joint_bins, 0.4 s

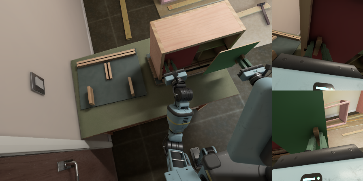R joints 45 57 -40 130 -10 -58 71, 549 -283 219, 98 1 -20, 1 -100 -1, 13. L joints 44 -6 -22 106 -26 -57 23, 636 97 225, 98 0 -22, 0 -100 0, 26. Torso joints 454. Base. Camera 253 311 1024, 34 0 -94, -26 -96 -9

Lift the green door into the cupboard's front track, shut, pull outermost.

136 116 122 127 132 116 117 1 120 129 127 142 128 122 126 60 128 128 128 128
